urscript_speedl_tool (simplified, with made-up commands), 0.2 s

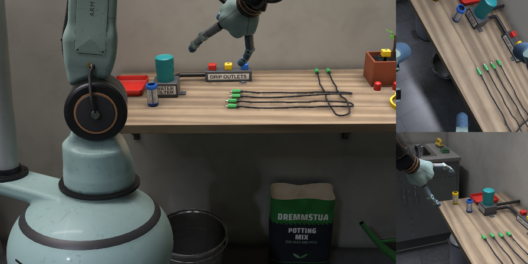R 37 317 1096, -40 67 63, 84 0 54, 129, tips 0 -72 147, 63 36 147, -63 36 147. Camera 582, -2 45 89, 100 4 0

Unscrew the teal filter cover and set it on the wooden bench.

speedl(in_tool([0.012, 0.021, 0.101, 0.50, -0.45, 1.03]), a=5)
rq_move(49)
set_thumb([0.000, 0.022, -0.003])
set_index([-0.035, -0.018, -0.002])
set_middle([0.035, -0.018, -0.002])
